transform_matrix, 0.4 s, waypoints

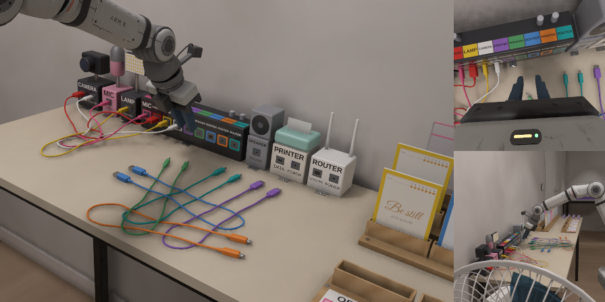R 646 -210 86, 44 -19 -88, -41 -91 0, 25. Camera -368 -555 508, 89 21 -41, 27 -96 8
matrix: 0.803 -0.406 0.437 0.646 -0.358 -0.914 -0.190 -0.210 0.477 -0.004 -0.879 0.086; gripper: 0.025

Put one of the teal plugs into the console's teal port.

matrix: 0.783 -0.460 0.420 0.599 -0.405 -0.888 -0.217 -0.306 0.473 0.000 -0.881 0.067
